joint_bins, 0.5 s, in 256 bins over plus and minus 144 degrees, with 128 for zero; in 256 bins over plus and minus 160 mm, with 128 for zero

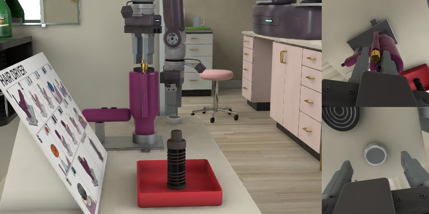R joints 14 52 36 95 4 -4 -4, 357 -267 53, 0 -1 -100, -26 -97 0, 94. L joints -32 39 32 66 0 43 -98, 463 -67 228, 1 0 -100, -76 65 -1, 26. Torso joints 817. Base. Camera 499 1253 361, -6 -98 -20, -100 7 0

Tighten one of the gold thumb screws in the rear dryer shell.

128 128 128 128 128 128 128 254 128 128 128 128 128 128 181 71 128 128 128 128
